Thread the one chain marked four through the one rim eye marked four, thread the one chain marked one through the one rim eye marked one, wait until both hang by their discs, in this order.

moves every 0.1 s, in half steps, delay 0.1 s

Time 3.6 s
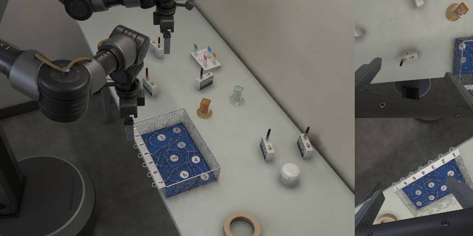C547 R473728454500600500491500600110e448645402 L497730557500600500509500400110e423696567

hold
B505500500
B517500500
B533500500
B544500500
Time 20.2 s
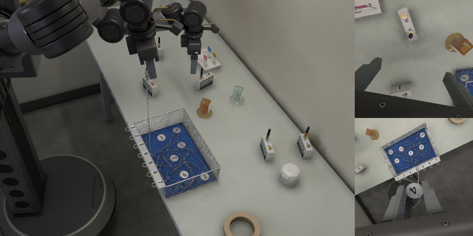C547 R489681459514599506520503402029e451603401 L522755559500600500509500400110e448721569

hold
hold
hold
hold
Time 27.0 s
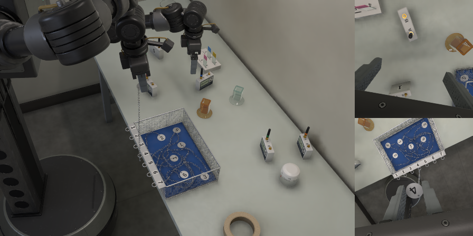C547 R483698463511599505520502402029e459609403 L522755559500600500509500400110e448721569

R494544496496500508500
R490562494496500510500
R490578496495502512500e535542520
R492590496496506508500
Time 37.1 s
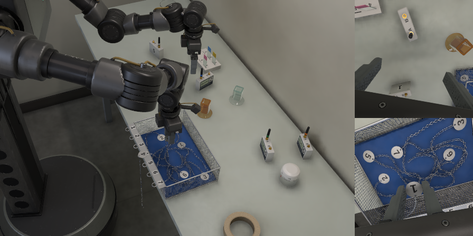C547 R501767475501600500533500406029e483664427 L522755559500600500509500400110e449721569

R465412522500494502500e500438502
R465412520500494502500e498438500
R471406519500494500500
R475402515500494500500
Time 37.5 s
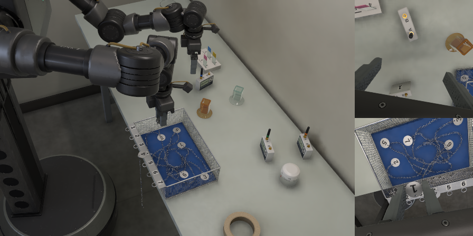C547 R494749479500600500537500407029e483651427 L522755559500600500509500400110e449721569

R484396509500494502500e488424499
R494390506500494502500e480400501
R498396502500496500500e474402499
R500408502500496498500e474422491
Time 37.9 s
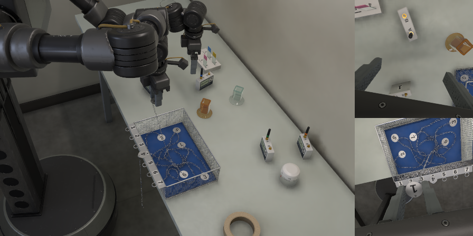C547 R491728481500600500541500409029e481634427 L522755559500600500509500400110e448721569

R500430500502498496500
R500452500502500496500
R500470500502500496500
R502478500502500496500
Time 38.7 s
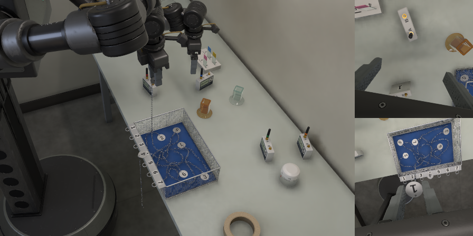C547 R491709482506600503543500410029e475620423 L522755559500600500509500400110e448721569

R500482500500500496500
R500478500500500496500
R500466500502500496500
R500448502502500496500e478462493
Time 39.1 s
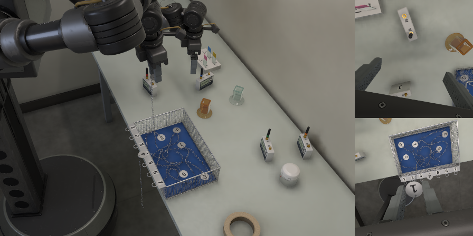C547 R491705481509600503543499410029e473617422 L522755559500600500509500400110e448721569

R494428502502500494500e462434498
R490416504502500494500e454426496
R480418507502500496500e458440494
R474432509502500498500e466456497
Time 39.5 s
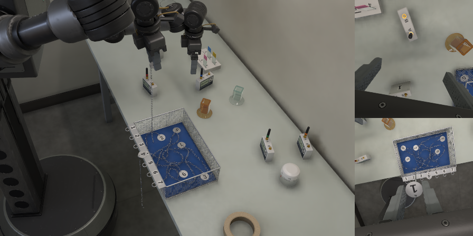C547 R491694482512599505543499410029e466606421 L523755559500600500509500400110e448721569

R472460509500500498500
R472482509
R470496511
R469498513
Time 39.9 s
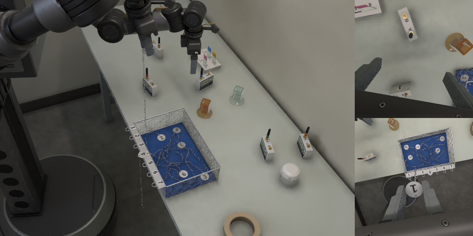C547 R485682483514599506543499410029e461599421 L522755559500600500509500400110e448721569

R470500511
R470500511
R474500509
R480500507
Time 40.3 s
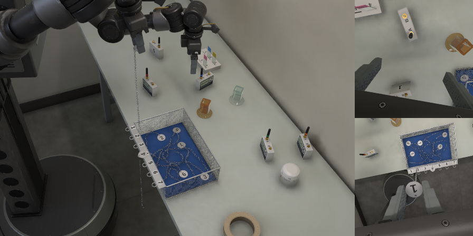C547 R478682486514599506543499410029e461598422 L522755559500600500509500400110e448721569

R488500503
R494500502
hold
hold
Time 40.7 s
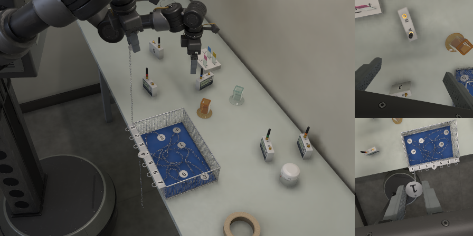C547 R475682487514599506543499410029e461597423 L522755559500600500509500400110e448721569

hold
hold
hold
hold
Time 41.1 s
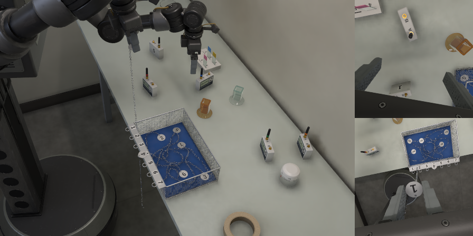C547 R475682487514599506543499410029e461597423 L522755559500600500509500400110e448721569

hold
hold
hold
hold
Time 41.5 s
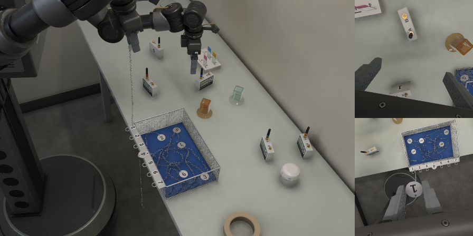C547 R475682487514599506543499410029e461597423 L522755559500600500509500400110e448721569

hold
hold
hold
hold
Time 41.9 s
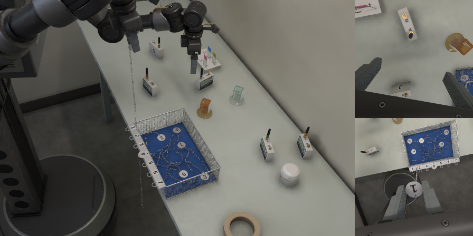C547 R475682487514599506543499410029e461597423 L522755559500600500509500400110e448721569

hold
hold
hold
hold
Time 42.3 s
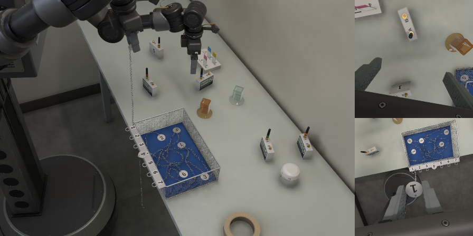C547 R475682487514599506543499410029e461597423 L522755559500600500509500400110e448721569

hold
hold
hold
hold
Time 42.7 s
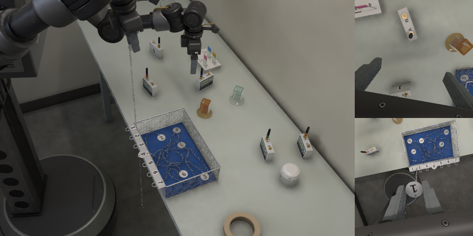C547 R475682487514599506543499410029e461597423 L522755559500600500509500400110e448721569

hold
hold
hold
hold
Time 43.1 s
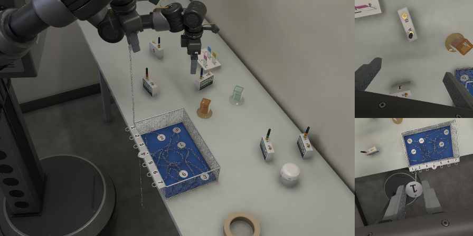C547 R475682487514599506543499410029e461597423 L522755559500600500509500400110e448721569

hold
hold
hold
hold
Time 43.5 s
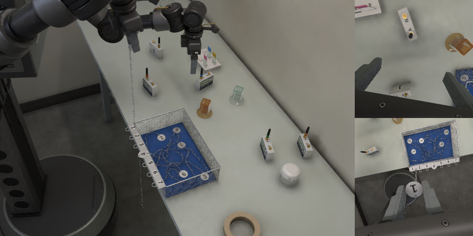C547 R475682487514599506543499410029e461597423 L522755559500600500509500400110e448721569

hold
hold
hold
hold
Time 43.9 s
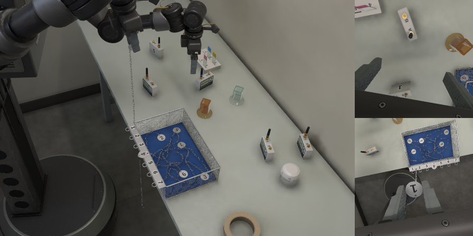C547 R475682487514599506543499410029e461597423 L522755559500600500509500400110e448721569

hold
hold
hold
hold
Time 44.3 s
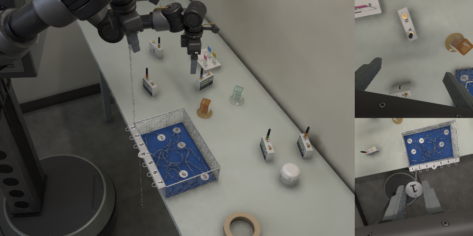C547 R475682487514599506543499410029e461597423 L522755559500600500509500400110e448721569

hold
hold
hold
hold
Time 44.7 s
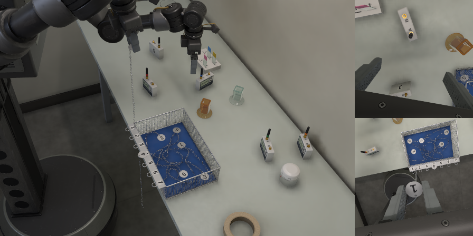C547 R475682487514599506543499410029e461597423 L522755559500600500509500400110e448721569

hold
hold
R494500502
R488502505
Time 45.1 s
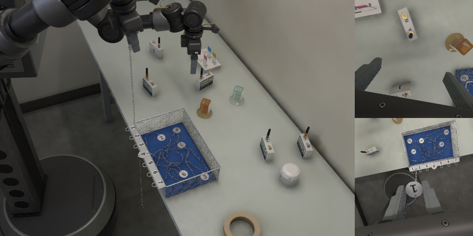C547 R475682487514599506543499410029e461597423 L522755559500600500509500400110e448721569

R484504507
R484504505
R484504505
R486502505
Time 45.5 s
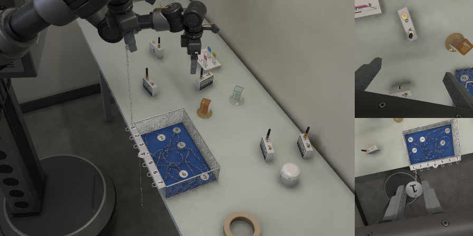C547 R473682488514599506543499410029e461597424 L522755559500600500509500400110e448721569

R486502505
R486504505
R484504505
R486504505
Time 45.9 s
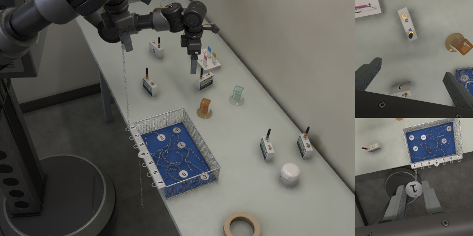C547 R470683489514599506543499410029e461597426 L522755559500600500509500400110e448721569

R490508504
R496514502
R500518500
R502522498e508508502
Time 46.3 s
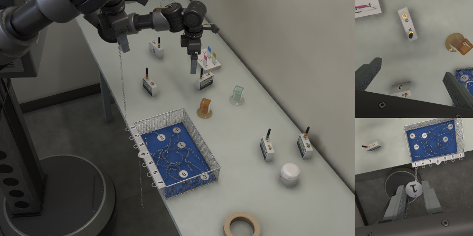C547 R468685490514599506543499410029e462597427 L522755559500600500509500400110e448721569

R500526498
R500528498
R502528498
R506528500500500502500
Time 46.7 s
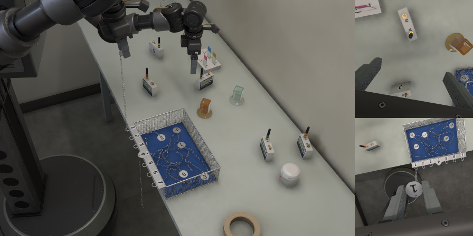C547 R468690489514599506543499410029e464599428 L522755559500600500509500400110e448721569

R510528502
R512528505498500504500
R510528504498500506500
R506530504498500506500
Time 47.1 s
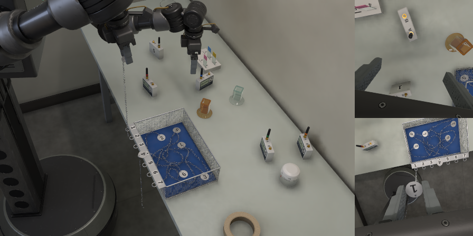C547 R470696490512599505543500410029e468604429 L522755559500600500509500400110e448721569

R498534500498500506500
R492542498496500508500
R490560496496500510500e525538521
R490578496495500512500
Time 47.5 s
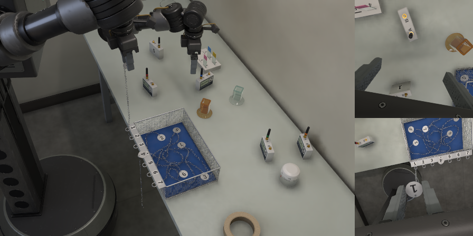C547 R470703490507600503543500410029e472610432 L522755559500600500509500400110e448721569

R492590496496500508500
R494596498498500504500
R496596498
R498594500500498500500
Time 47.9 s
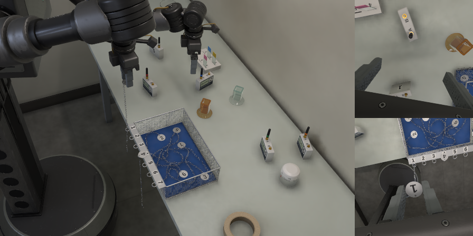C547 R468721489501600500543499410029e479623437 L522755559500600500509500400110e448721569

R498594500e523578517
R498596500e519580515
R500596500500500500500e515582513
R500594500e512580511
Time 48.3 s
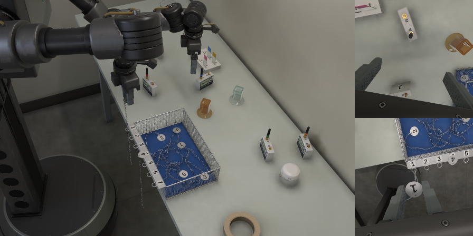C547 R468741489501600500544500410029e484640440 L522755559500600500509500400110e448721569

R500582498500498500500
R498564498
R498534500
hold
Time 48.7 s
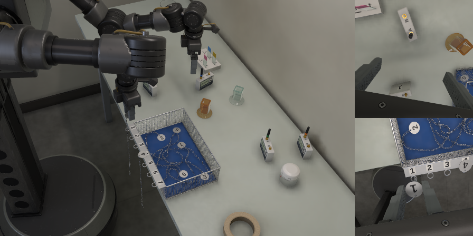C547 R468758489500600499544499410029e486654442 L522755559500600500509500400110e448721569

hold
hold
hold
hold
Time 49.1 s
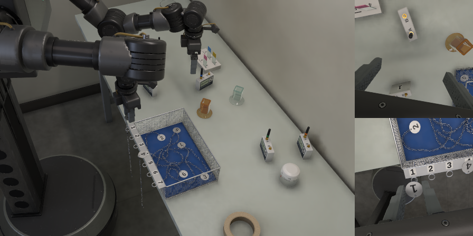C547 R468759489501600500544499410029e486656442 L522755559500600500509500400110e448721569

hold
R500500500
hold
R500506500
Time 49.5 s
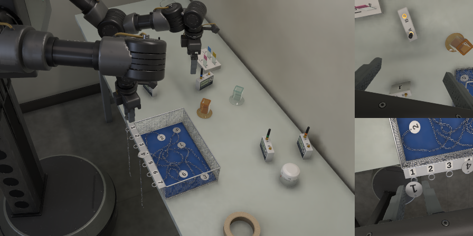C547 R468759489500600500544499410029e486656442 L522755559500600500509500400110e448721569

R500520500
R500536500
R498554500
R498560500
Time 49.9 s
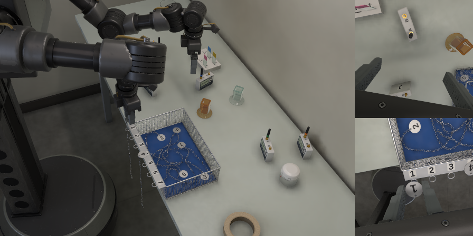C547 R468763489500600500544499410029e486659442 L522755559500600500509500400110e448721569

R498546500
R498526500
R498512500
R498506500500500500515
